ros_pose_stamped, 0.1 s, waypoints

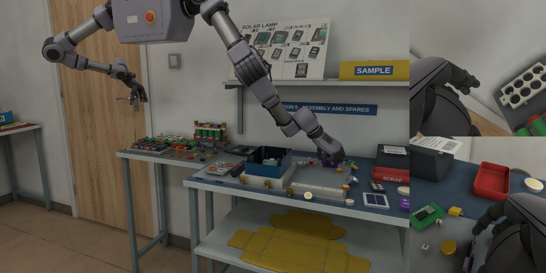R 241 -665 48, 41 6 -91, -10 -99 -11, 42, tips 15 7 124, 24 84 126, 5 44 71, -11 40 62, -27 38 57. L 274 360 248, 0 0 -100, -100 0 0, 96, tips 15 12 123, 26 -105 124, 5 -106 125, -16 -106 122, -40 -102 103. Base. Camera -1052 -816 451, 85 48 -23, 49 -87 -3
right_pose: {position: {x: 0.2415, y: -0.6650, z: 0.0483}, orientation: {x: -0.975, y: 0.058, z: -0.208, w: 0.043}}
right_gripper: {position: 0.0416}
right_thumb: {thumb_x: 0.0147, thumb_y: 0.0072, thumb_z: 0.1243}
right_index: {index_x: 0.0239, index_y: 0.0840, index_z: 0.1256}
right_middle: {middle_x: 0.0050, middle_y: 0.0435, middle_z: 0.0707}
right_ring: {ring_x: -0.0114, ring_y: 0.0402, ring_z: 0.0624}
right_little: {little_x: -0.0271, little_y: 0.0376, little_z: 0.0566}
left_pose: {position: {x: 0.2745, y: 0.3599, z: 0.2483}, orientation: {x: 0.707, y: -0.707, z: 0.000, w: 0.000}}
left_gripper: {position: 0.0960}
left_thumb: {thumb_x: 0.0150, thumb_y: 0.0120, thumb_z: 0.1231}
left_index: {index_x: 0.0259, index_y: -0.1054, index_z: 0.1244}
left_middle: {middle_x: 0.0050, middle_y: -0.1062, middle_z: 0.1253}
left_ring: {ring_x: -0.0161, ring_y: -0.1064, ring_z: 0.1217}
left_little: {little_x: -0.0397, little_y: -0.1020, little_z: 0.1032}
base: {forward: 0.0000, left: 0.0000, turn_left: 0.000}

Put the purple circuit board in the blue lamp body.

right_pose: {position: {x: 0.2412, y: -0.6646, z: 0.0480}, orientation: {x: -0.976, y: 0.054, z: -0.208, w: 0.044}}
right_gripper: {position: 0.0272}
right_thumb: {thumb_x: 0.0152, thumb_y: 0.0126, thumb_z: 0.1243}
right_index: {index_x: 0.0229, index_y: 0.0777, index_z: 0.1255}
right_middle: {middle_x: 0.0050, middle_y: 0.0435, middle_z: 0.0665}
right_ring: {ring_x: -0.0114, ring_y: 0.0412, ring_z: 0.0592}
right_little: {little_x: -0.0271, little_y: 0.0375, little_z: 0.0546}
left_pose: {position: {x: 0.2743, y: 0.3604, z: 0.2480}, orientation: {x: 0.707, y: -0.707, z: 0.000, w: 0.000}}
left_thumb: {thumb_x: 0.0150, thumb_y: 0.0119, thumb_z: 0.1231}
base: {forward: 0.0004, left: 0.0005, turn_left: 0.000}
